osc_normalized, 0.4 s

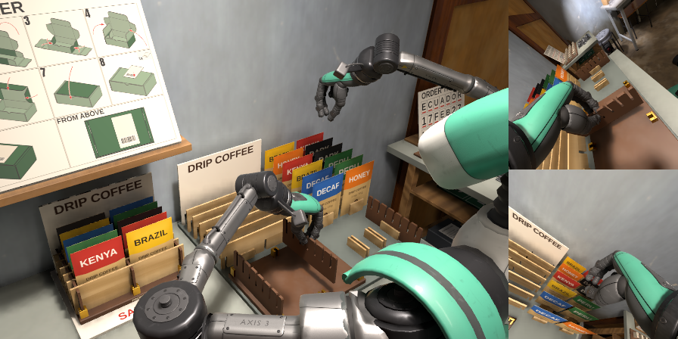R 590 -154 316, 14 0 -99, 99 -1 14, 9, tips 15 35 124, 24 59 126, 6 59 126, -10 40 66, -21 40 59. L 437 25 120, 1 -14 -99, 0 99 -14, 0, tips 15 -39 124, 23 -54 125, 6 -54 125, -10 -43 56, -22 -41 51. Base. Camera -143 596 784, 69 -50 -52, -58 -81 2

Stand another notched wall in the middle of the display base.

[0.000, 0.000, 0.000, 0.000, 0.000, 0.000, 0.81, 0.000, 0.000, 0.000, 0.000, 0.000, 0.000, 0.000, 0.000, 0.000, 0.000, 0.000, 0.000, 0.000, 0.000, 0.000, 0.000, 0.116, -0.008, 0.000, 0.000, 0.000, 1.00, 0.000, 0.000, 0.000, 0.000, 0.000, 0.000, 0.000, 0.000, 0.000, 0.000, 0.000, 0.000, 0.000, 0.000, 0.000, 0.000, 0.000, 0.000]
